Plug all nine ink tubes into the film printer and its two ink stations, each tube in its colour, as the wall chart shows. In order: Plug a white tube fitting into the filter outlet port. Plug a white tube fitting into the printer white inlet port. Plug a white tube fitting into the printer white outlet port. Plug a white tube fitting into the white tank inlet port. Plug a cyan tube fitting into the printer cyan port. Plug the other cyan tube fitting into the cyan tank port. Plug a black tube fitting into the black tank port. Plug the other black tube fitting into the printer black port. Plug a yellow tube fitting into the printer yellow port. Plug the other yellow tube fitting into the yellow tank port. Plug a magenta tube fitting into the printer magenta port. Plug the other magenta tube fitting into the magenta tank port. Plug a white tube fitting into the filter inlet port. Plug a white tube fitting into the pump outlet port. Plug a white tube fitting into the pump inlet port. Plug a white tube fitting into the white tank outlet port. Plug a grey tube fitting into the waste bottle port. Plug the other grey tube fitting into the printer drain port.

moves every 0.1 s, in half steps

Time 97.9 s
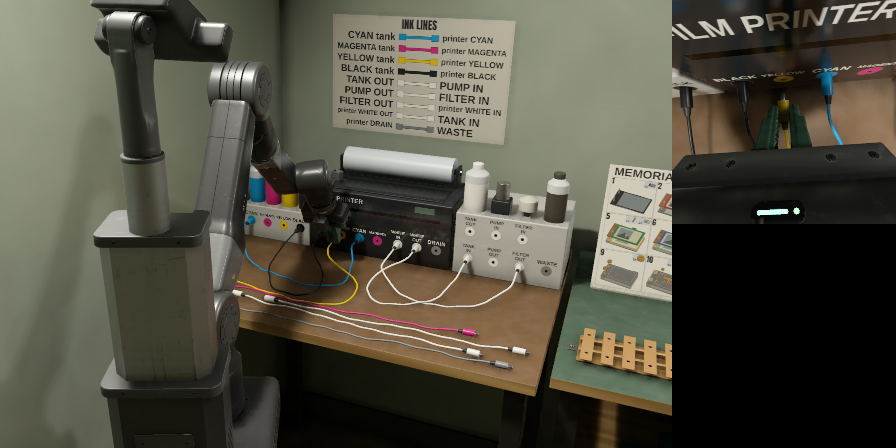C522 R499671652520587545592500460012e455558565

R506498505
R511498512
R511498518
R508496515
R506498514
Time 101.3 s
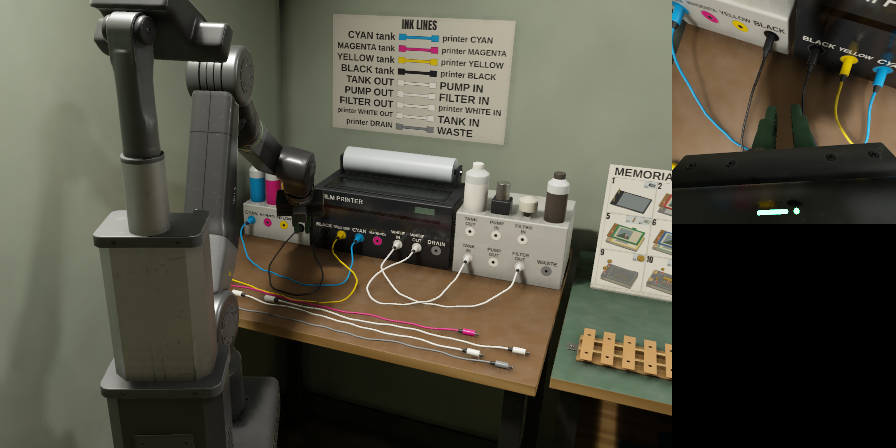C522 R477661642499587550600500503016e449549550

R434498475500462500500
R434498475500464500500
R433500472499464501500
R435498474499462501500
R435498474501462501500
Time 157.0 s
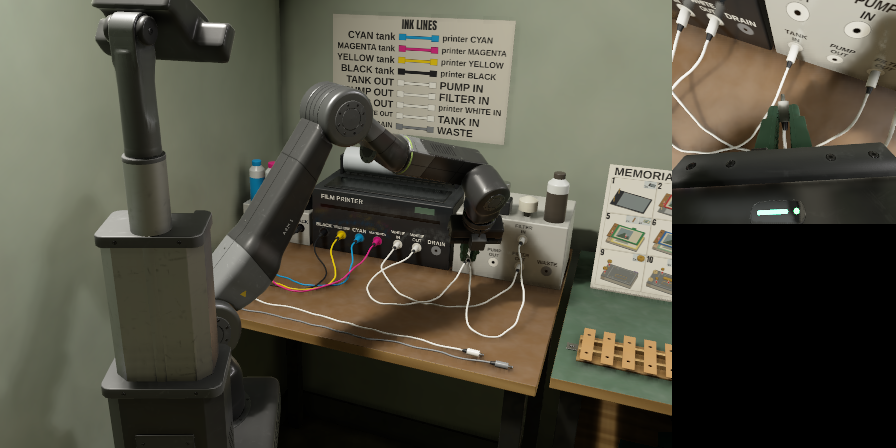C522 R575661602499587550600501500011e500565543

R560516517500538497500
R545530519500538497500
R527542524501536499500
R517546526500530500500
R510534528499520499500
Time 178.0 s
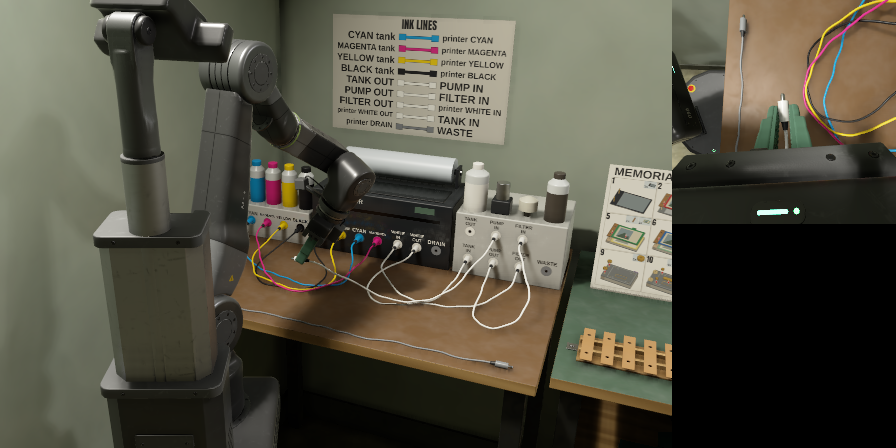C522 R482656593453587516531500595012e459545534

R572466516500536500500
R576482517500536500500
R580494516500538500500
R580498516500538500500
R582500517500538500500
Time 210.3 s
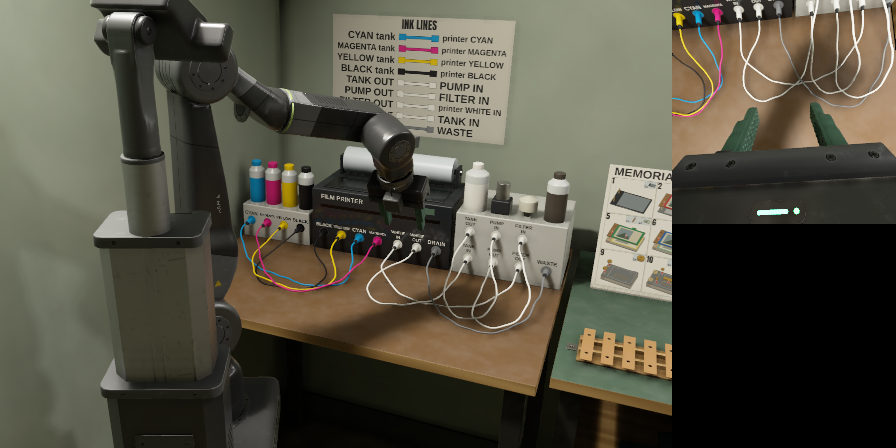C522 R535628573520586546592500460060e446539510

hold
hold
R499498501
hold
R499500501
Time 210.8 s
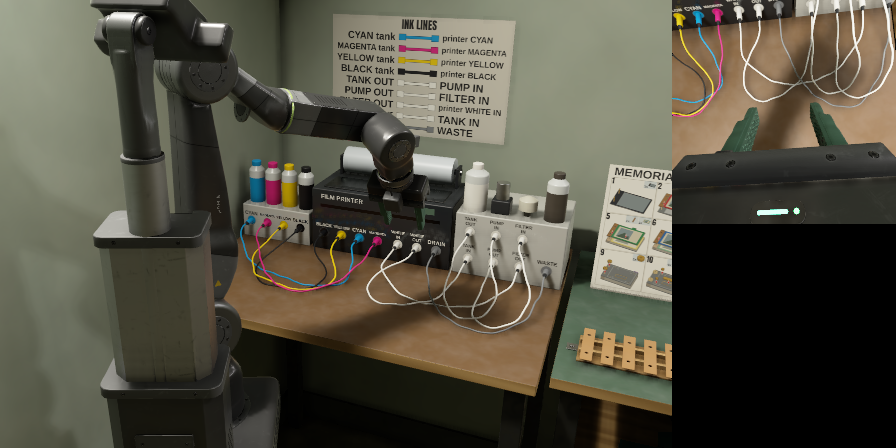C522 R535628573520587546592500460060e446539510

hold
hold
hold
hold
hold
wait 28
done
